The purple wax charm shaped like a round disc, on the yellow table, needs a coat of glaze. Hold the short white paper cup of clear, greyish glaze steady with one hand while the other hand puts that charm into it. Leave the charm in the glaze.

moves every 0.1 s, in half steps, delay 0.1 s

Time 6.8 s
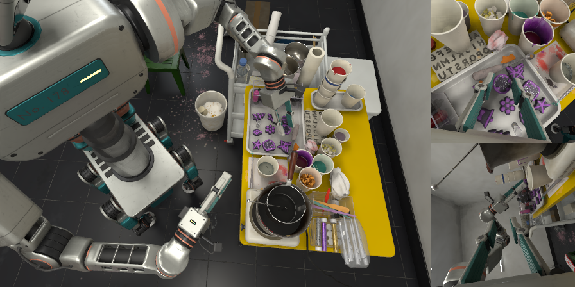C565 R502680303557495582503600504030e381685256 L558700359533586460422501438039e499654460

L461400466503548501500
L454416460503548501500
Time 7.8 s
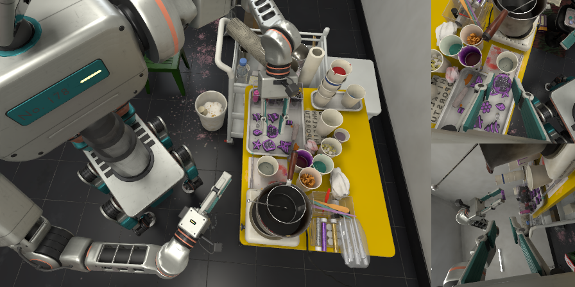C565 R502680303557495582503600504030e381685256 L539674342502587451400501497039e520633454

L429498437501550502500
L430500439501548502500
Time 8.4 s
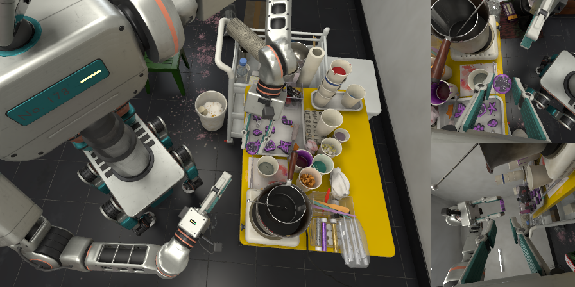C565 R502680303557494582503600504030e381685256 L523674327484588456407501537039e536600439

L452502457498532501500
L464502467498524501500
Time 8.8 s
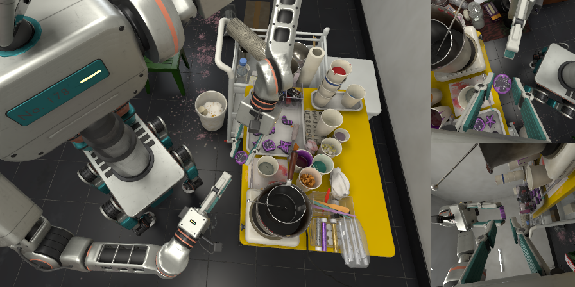C565 R502680302557494582503600505030e381685256 L514674320475589461416500554039e540587424

hold
hold
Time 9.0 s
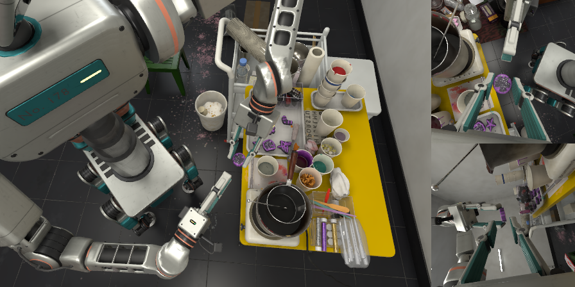C565 R502680302557495582503600504030e381685256 L513674319474588461417500556039e541586422

hold
R512500514
R521498530
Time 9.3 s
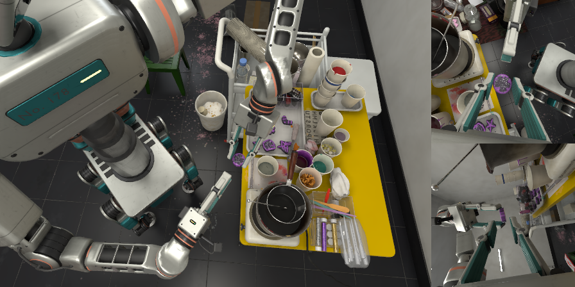C565 R502680302557495582503600504030e381685256 L513674319474588461417500556039e541586422

R531496545498500501500
R533496548
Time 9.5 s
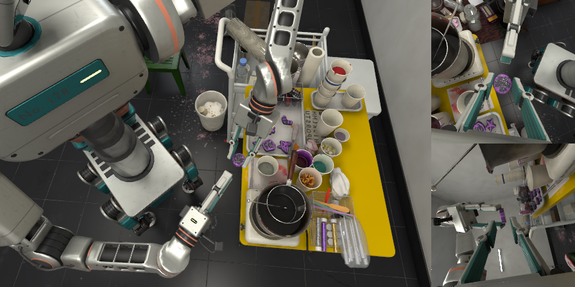C565 R503680304557494582503600505030e382685257 L513674319474588461417500556039e541586422

R532498547498500501500
R526498539
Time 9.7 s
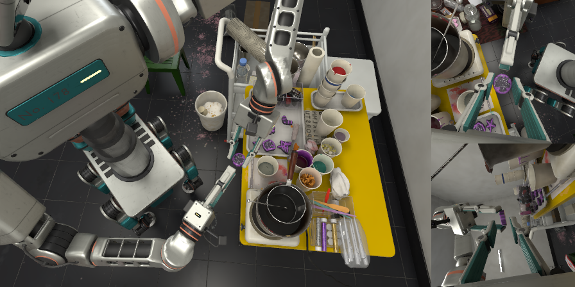C565 R506680308556495582503600504030e385685258 L513674319474588461417500556039e541586422

R520498526
hold
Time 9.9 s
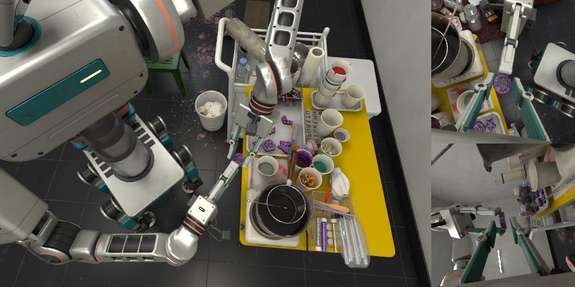C565 R508680311556495582503600504030e387684260 L513674319474588461417500556039e541586422

hold
R501500502500500500478
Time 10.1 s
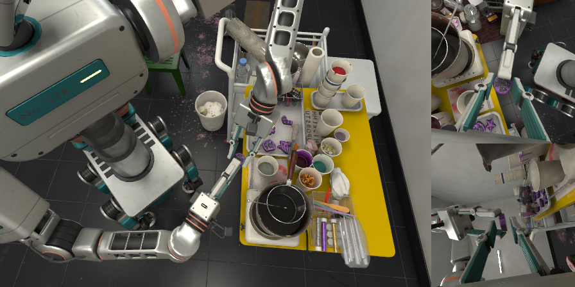C565 R509679313556495582503600504030e388684261 L513674319474588461417500556039e541586422

hold
hold
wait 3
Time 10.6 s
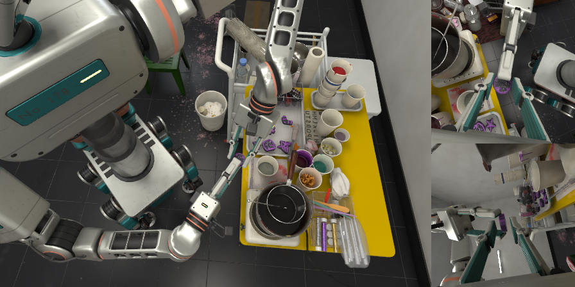C565 R510679313556495582503600504030e388684261 L513674319474588461417500556039e541586423

hold
hold
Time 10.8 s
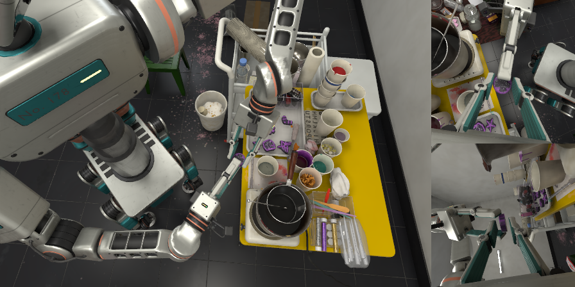C565 R510679313556495582503600504017e388684261 L513674319474588461417500556039e541586423

hold
hold
R500500500500500500497
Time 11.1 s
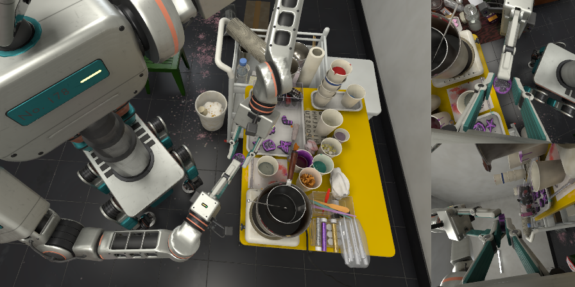C565 R510680313556495582503600504010e388684261 L513674319474588461417500556039e541586423

hold
hold
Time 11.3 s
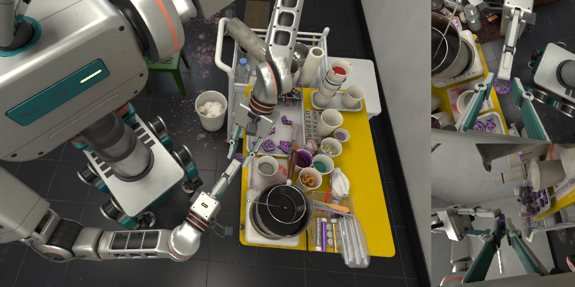C565 R510680313556495582503600504010e388684261 L513674319474588461417500556039e541586423

L500500500500502500523
hold
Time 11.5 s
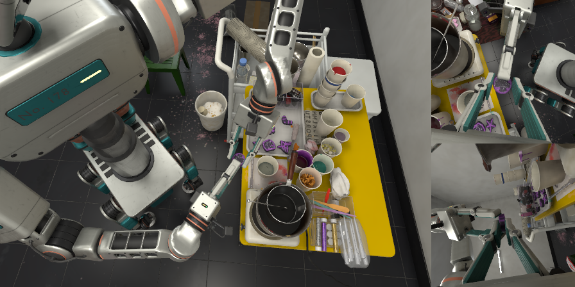C565 R510680313556495582503600504010e388684261 L513674319474588461417500556039e541586423

hold
L500500500500500500500
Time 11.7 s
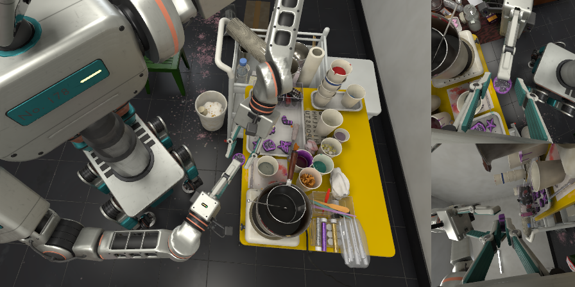C565 R510680313556495582503600504010e388684261 L513674319473588461418500557062e541586422

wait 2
R500500500492500488500 L500502500497500504500
R500500500479500470500 L502502504488500508500
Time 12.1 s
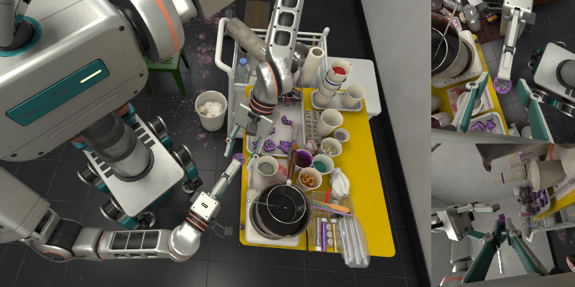C565 R510680313556495582503600504010e388684261 L513674319473588461418500557062e541586422

R500500500461502443500 L505504506478500515500
R501500502444504418500e501504511 L508506512469500520500
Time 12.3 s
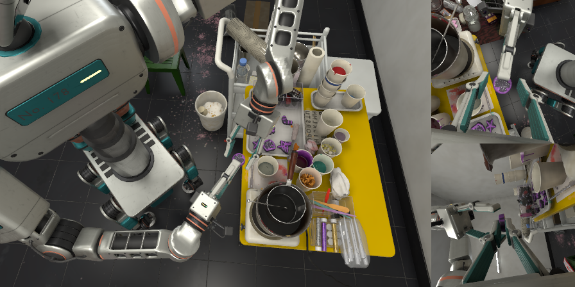C565 R510680313556495583508600500010e388684261 L513674319472587460418500557062e541588424

R501500502433506399500 L511506513463500525500
R500500500426506391500 L510506515460500528500
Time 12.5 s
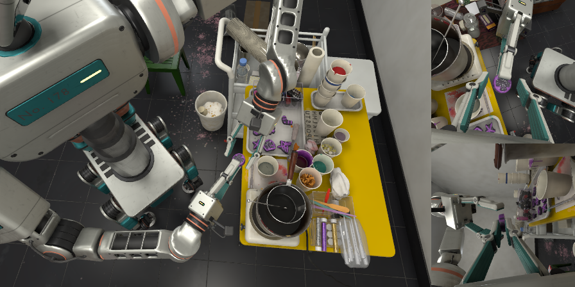C565 R510680313556496583527596487010e389684261 L514674319468583453418500557062e539594430

R499500498425506388500 L510506515460500528492
R499500498422506387500 L509506513463500525500
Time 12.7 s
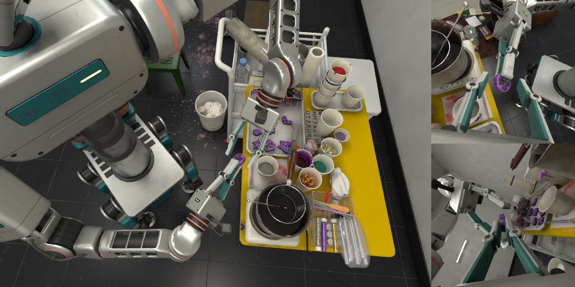C565 R510680313556495583552580469010e389685262 L514675320462575445418500557062e537603438

R500500500427506393500 L508504512468500520484
R500500500436506407500 L508504507475500517500
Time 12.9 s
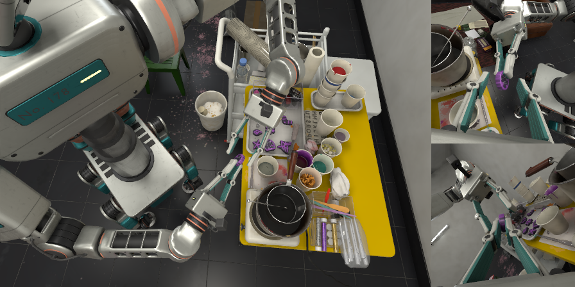C565 R510680313556495583572552454010e389685262 L515675322457565438418500557054e533611443

R500500500453504432500 L505502506483500511500
R500500500473502458500 L504502503490500507500
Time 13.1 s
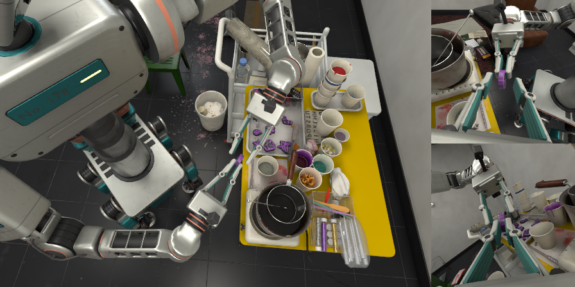C565 R510680313556496583581521446010e389685262 L516676322454558433418500557046e531615446

hold
hold
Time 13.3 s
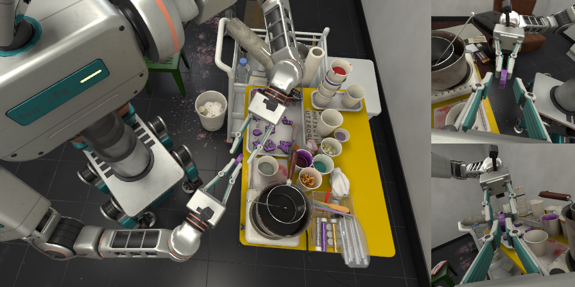C565 R510680313556496583583503444010e388685262 L516676323452555431418500557046e530617447

L500500500500500500462
hold
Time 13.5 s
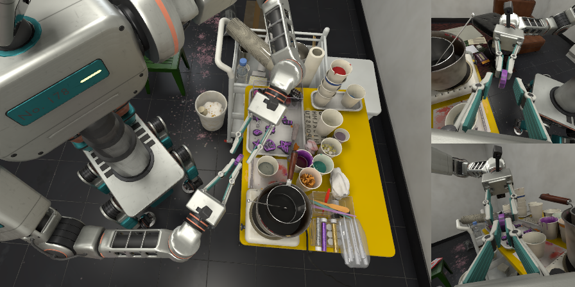C565 R510680313556495583583499444010e389685263 L516676323452554430418500557046e530617447

hold
hold
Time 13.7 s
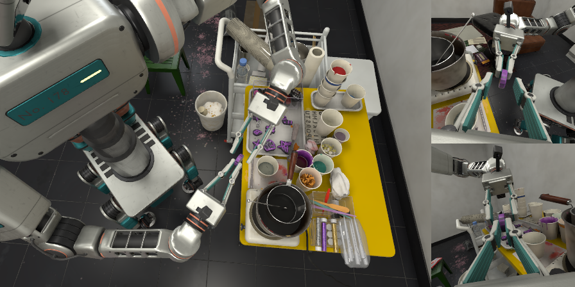C565 R510680313556495583583499444010e389685263 L516676323452554431418500557045e530617447

hold
L500500500
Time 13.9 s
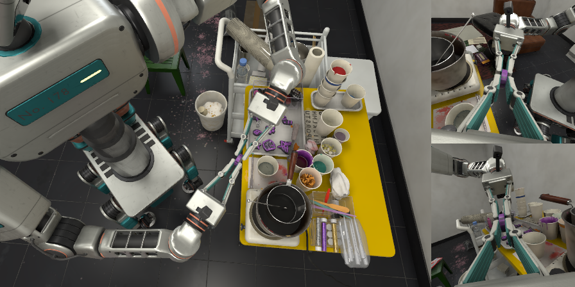C565 R510680313556495583583499444010e389685263 L516676323452554431418500557011e530617447

hold
L500500500500500500497
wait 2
